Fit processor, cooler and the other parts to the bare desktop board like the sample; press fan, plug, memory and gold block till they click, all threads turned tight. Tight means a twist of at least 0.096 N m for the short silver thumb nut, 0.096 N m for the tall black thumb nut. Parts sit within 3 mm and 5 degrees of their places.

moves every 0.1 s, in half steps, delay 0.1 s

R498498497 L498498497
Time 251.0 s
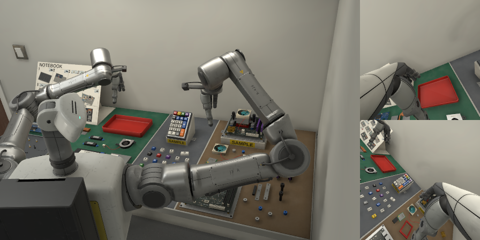C531 R512648515500600500504500600104t509490633i525612635m507613635r489613631e562645439 L417659590500600500496500400104t509510633i525388635m507387635r489387631e336643542

R498496497 L498496497
R498490497e500490500 L498490497e503494500
R499482498e500482500 L499482498e503484500
R496472498e500474500 L499472498e503476500
R498466497e500466500 L498466497e503470500
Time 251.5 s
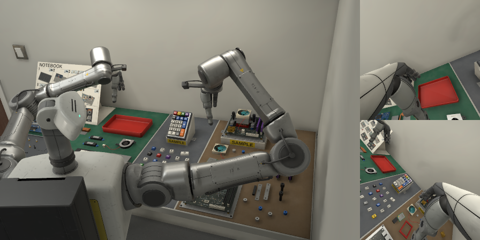C531 R512647515500600500504500600104t509490633i525612635m507613635r489613631e562643439 L418657590500600500496500400104t509510633i525388635m507387635r489387631e337641542

R498458497e500458500 L496458498e503460500
R498450497e500452500 L496450498e503454500
R496444498e498448501 L498446497e504452499
R497446500e498448501 L498446497e506454501
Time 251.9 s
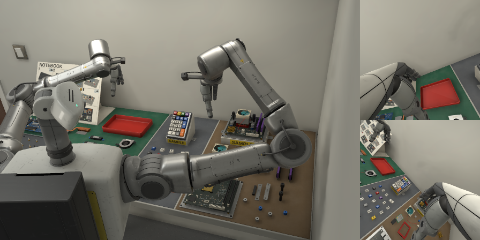C531 R512639515500600500504500600104t509490633i525612635m507613635r489613631e562635439 L417649590500600500496500400104t509510633i525388635m507387635r489387631e337633542

R498450497e500452500 L499450498e504456499
R498454497e500456500 L497454500e503456500
R498458497e500460500 L498460497e503460500
R499462498e500460500 L498460497e503464500
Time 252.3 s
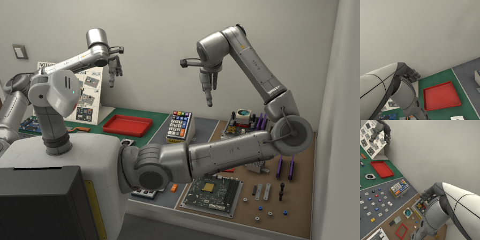C531 R512628515500600500504500600104t509490633i525612635m507613635r489613631e562625439 L418639590500600500496500400104t509510633i525388635m507387635r489387631e337624541

R498454497e500454500 L498454497e503458500
R498450497e500452500 L496450498e503454500
R496452498e500454500 L496454498e503456500
R496458498e500458500 L496458498e503460500
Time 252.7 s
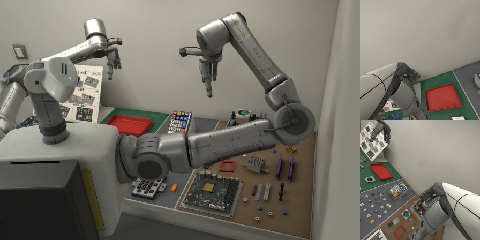C531 R512619515500600500504500600104t509490633i525612635m507613635r489613631e562616439 L418630590500600500496500400104t509510633i525388635m507387635r489387631e337615541

R498458497e500458500 L499458498e503460500
R498454497e500454500 L499454498e503456500
R498450497e500452500 L498450497e503454500
R498452497e500452500 L496452495e503456500
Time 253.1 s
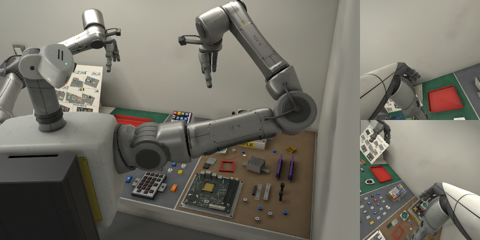C531 R512610515500600500504500600104t509490633i525612635m507613635r489613631e562605439 L418620590500600500496500400104t509510633i525388635m507387635r489387631e337603541

R498452497e500452500 L498452497e503456500
R496452498e500452500 L498452497e503454500
R496454498e500454500 L498454497e503456500
R498454497e500454500 L496454498e503458500
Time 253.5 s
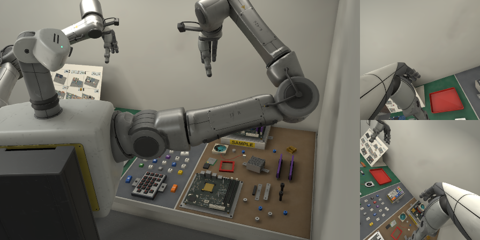C531 R512600515500600500504500600104t509490633i525612635m507613635r489613631e562596439 L418610590500600500496500400104t509510633i525388635m507387635r489387631e337594541

R498452497e500452500 L496452498e503456500
R498448497e500450500 L498448497e504452499
R498454497e500454500 L498454497e503456500
R498454497e500454500 L498454497e503456500
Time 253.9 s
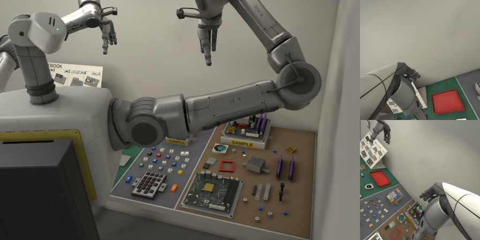C531 R512592515500600500504500600104t509490633i525612635m507613635r489613631e562588439 L418602590500600500496500400104t509510633i525388635m507387635r489387631e337587541

R496452498e500452500 L496452498e503456500
R496452498e500452500 L498452497e504456499
R498454497e500456500 L496456498e503458500
R498456497e500456500 L498456497e503458500
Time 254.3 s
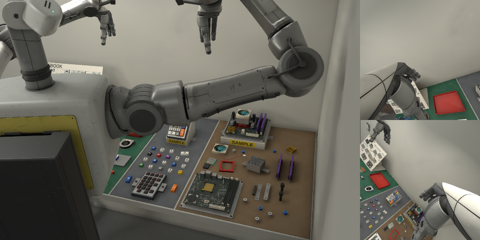C531 R512582515500600500504500600104t509490633i525612635m507613635r489613631e562579439 L418593590500600500496500400104t509510633i525388635m507387635r489387631e337578541

R498454497e500454500 L498454497e504458502
R498454497e500454500 L498454497e504458502
R498458497e500458500 L496460498e501458502
R496468498e502466499 L498468497e501466502
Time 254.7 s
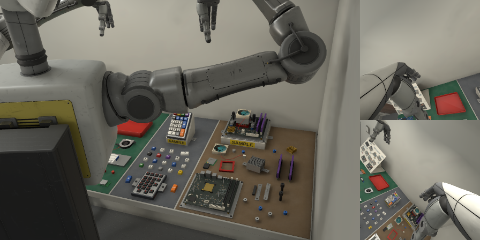C531 R512573515500600500504500600104t509490633i525612635m507613635r489613631e562570439 L418584590500600500496500400104t509510633i525388635m507387635r489387631e337569542

R496478498 L498476497e503474500
R498484497 L498484497
R498492497
hold
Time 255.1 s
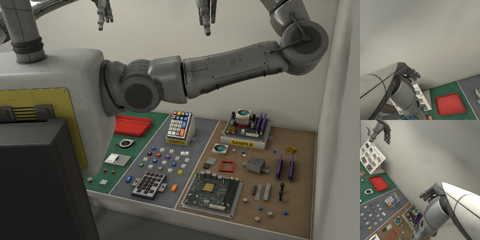C531 R512569515500600500504500600104t509490633i525612635m507613635r489613631e562565439 L418579590500600500496500400104t509510633i525388635m507387635r489387631e336563542

hold
hold
B501501496
B505502488
B510505476
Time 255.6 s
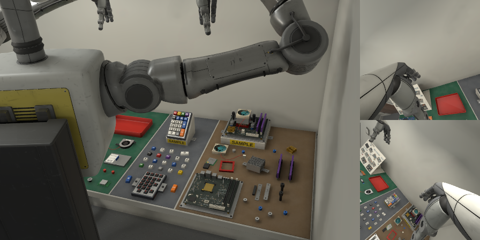C531 R512569515500600500505500600104t509490633i525612635m507613635r489613631e562565439 L418579590500600500495500400104t509510633i525388635m507387635r489387631e337563542

B515507464
B519509453
B523510443
B526512434
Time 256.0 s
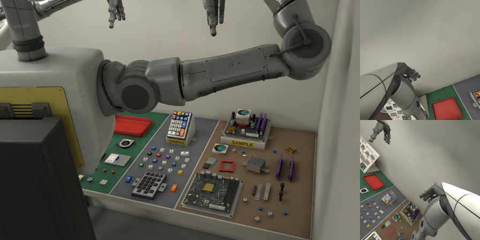C531 R518569510500600500514500599104t509490633i525612635m507613635r489613631e560565430 L431579594500600500486500401104t509510633i525388635m507387635r489387631e346563553

B529513427
B531514422
B533514419
B533515417
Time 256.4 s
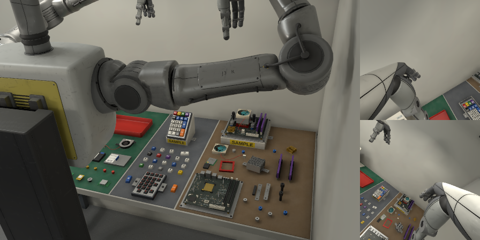C531 R529569498500600500533500594104t509490633i525612635m507613635r489613631e555565411 L461579597500600500467500406104t509510633i525388635m507387635r489387631e369563575

B534515417
B533514418
B532513422
B529513428
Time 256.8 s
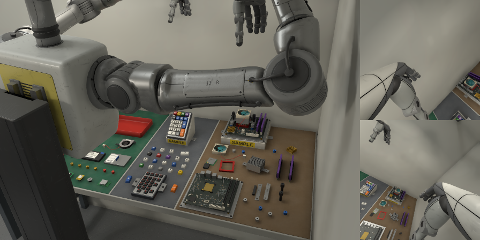C531 R539569482500600500555500584104t509490633i525612635m507613635r489613631e543565391 L496579594500600500445500416104t509510633i525388635m507387635r489387631e401563593

B526512435
B522510443
B518509453
B514507464
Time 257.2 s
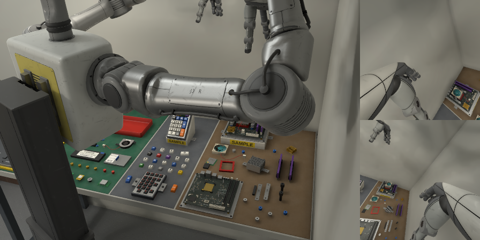C531 R544569467500600500569500572104t509490633i525612635m507613635r489613631e531565377 L523579585500600500431500428104t509510633i525388635m507387635r489387631e430563602

B510505475
B505502487
hold
hold
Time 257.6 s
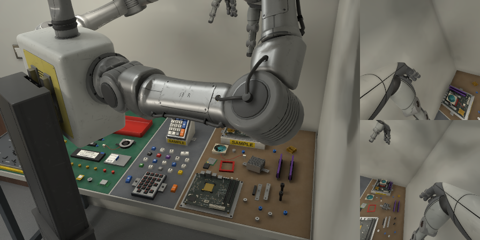C531 R545569461500600500575500566104t509490633i525612635m507613635r489613631e525565371 L534579580500600500425500434104t509510633i525388635m507387635r489387631e442563605

hold
R494498502501500502500
R493502510505500504500
R488508521513502511500
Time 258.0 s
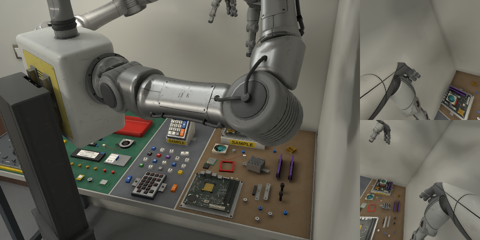C531 R545568460499600500575500566104t509490633i525612635m507613635r489613631e525565371 L533579580500600500425500434104t509510633i525388635m507387635r489387631e442563605

R480512534521502519500
R471514546530504528500
R461514555537506537500
R451510565545508549500
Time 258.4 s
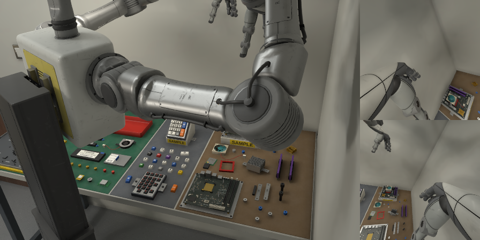C531 R541571467487598514576501565104t509490633i525612635m507613635r489613631e526569371 L533579580500600500425500434104t509510633i525388635m507387635r489387631e442563605

R444502573552512561500
R440488578555516576500e508560501
R440474578557518592500e507562507
R447458573558518606500e507572510
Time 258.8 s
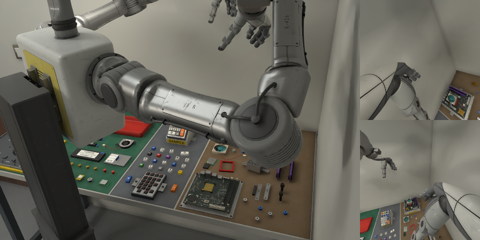C531 R530571483453576546578512561104t509490633i525612635m507613635r489613631e527578372 L533579580500600500425500434104t509510633i525388635m507387635r489387631e442563605

R460442564558520624500e504586509
R483430552554522639500e502592513
R515428541549520652500e501596519
R551438532544516663500e500596527
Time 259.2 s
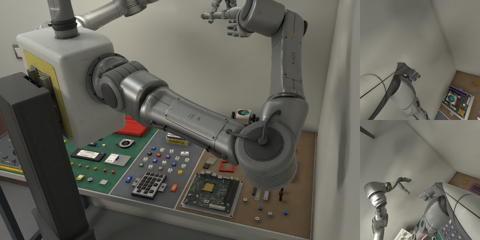C531 R521557498429499571561549562104t509490633i525612635m507613635r489613631e528593374 L533579580500600500425500434104t509510633i525388635m507387635r489387631e442563605

R583462526540512674500e497598530
R611496523536508679500
R628538523533506681500
R629586527530504684500
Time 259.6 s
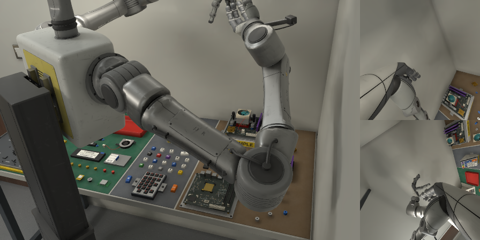C531 R544546504501421561483560578104t509490633i525612635m506613635r489613631e528616382 L533579580500600500425500434104t509510633i525388635m507387635r489387631e442563605

R615634535525502684500
R587676545523502681500e483584552
R554704550517506673500
R521712549513512661500e481574556
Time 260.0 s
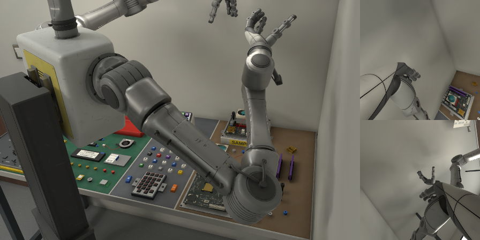C531 R569577511582471549447491584104t509490633i525612635m506613635r489613631e524634392 L533579580500600500425500434104t509510633i525388635m507387635r489387631e442563605

R495706544509520645500e482568560
R476690535504528628500e481562563
R458674528500532612500e481554563
R442656522496532600500e481550563
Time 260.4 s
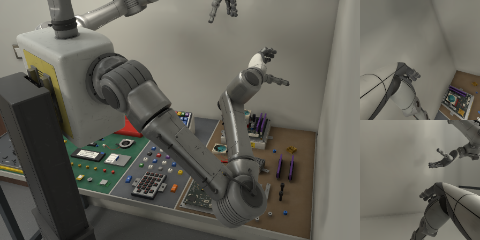C531 R570617518581544539484453587104t509490633i525612635m506613635r489613631e520644401 L533579580500600500425500434104t509510633i525388635m507387635r489387631e442563605

R428638520493532589500e483544562
R419620514488530578500e484538559
R415602510485530568500e484532556
R419584507485528558500e483528552
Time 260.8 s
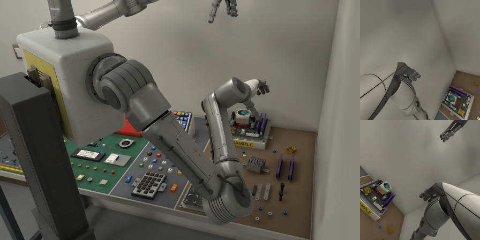C531 R555649521544587521533462586104t509490633i525612635m506613635r489613631e515654412 L533579580500600500425500434104t509510633i525388635m507387635r489387631e442563604

R424566504485524548500e485522548
R431552501487520539500e488518541
R441540501488518531500e491514536
R453530500488514524500e492512530
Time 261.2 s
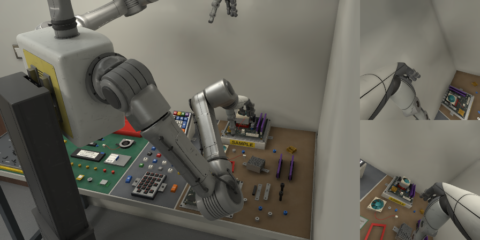C531 R539664522513599507558487581104t509490633i525612635m506613635r489613631e511660421 L533579580500600500425500434104t509510633i525388635m507387635r489387631e442563604

R466518498490510517500e495508524
R477508499e499504516
R488502501498502504500
hold
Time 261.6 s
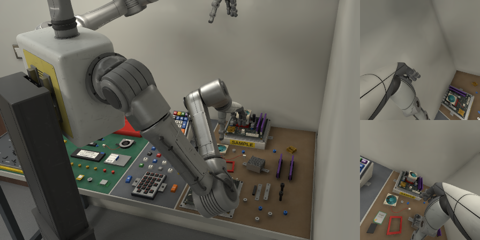C531 R531669521500600500565499576104t509490633i525612635m506613635r489613631e509662425 L533579580500600500425500434104t509510633i525388635m507387635r489387631e442563604

R499498498
hold
hold
hold
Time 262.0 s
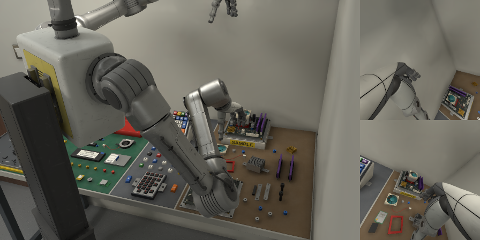C531 R531669521500600500565500576104t509490633i525612635m506613635r489613631e509662425 L533579580500600500425500434104t509510633i525388635m507387635r489387631e442563604

hold
R494496499
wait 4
Ri498500500m499486499r500495501
Ri495500500m498458489r499471498
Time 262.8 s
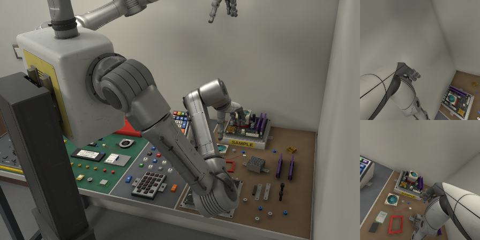C531 R531669521500600500565500576104t509490633i525612635m506613635r489613631e509662425 L533579580500600500425500434104t509510633i525388635m507387635r489387631e442563604

Ri493500500m500441463r499437474
Ri494500499m501454449r500440447
Rm502480461r505468450
Rr502493472
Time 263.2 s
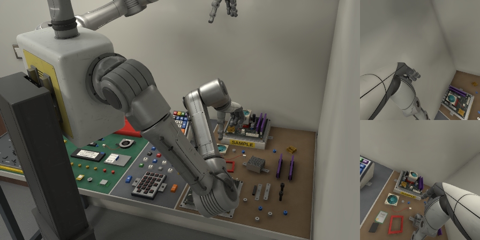C531 R531669521500600500565500576073t509490633i517609635m506548590r489544591e509662425 L533579580500600500425500434104t509510633i525388635m507387635r489387631e442563604

Rm500500495r500498491
Rr500500494
R494504502500506500500t501505501i499500500 L490506500500502500500
R488520507500522500500t501508501i499497500 L474524502500510500500
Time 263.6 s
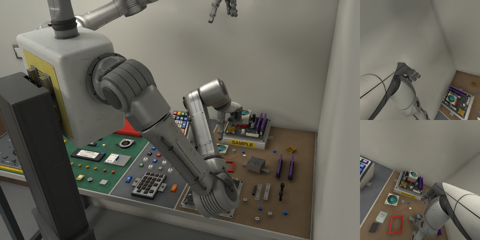C531 R531669521500600500565500576072t509490633i517608636m506547581r489542574e509662425 L533579580500600500425500434104t509510633i525388635m507387635r489387631e442563604

R482536513500536500500t502510501i500494500 L454544504500520500500
R476546518500546497500t502510500i501491500 L433566507500530500500
R476548518500548497500t501509499i500491499 L419580507500534500500
R475548516499548498500t502509496i500491496 L415588505498536501500
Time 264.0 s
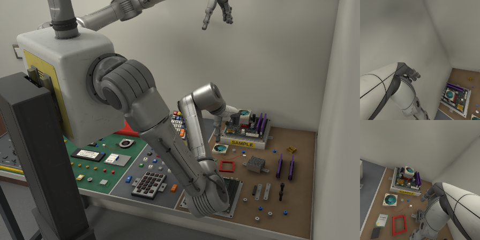C531 R528675523500600501580500560056t511502634i516600636m506547580r489543571e501667431 L526587580500600501417500444104t509510633i525388635m507387635r489387631e434570611

R476548515499548498500t502509493i500491492 L416588504498538501500
R478548514499548498500t502509491i500491490e448520548 L418588503498540501500
R478548514500548500500t502509492i500491492e450516546 L418588503498538501500
R478548514500548500500t501504496i500495496e449512549 L418588503498538501500
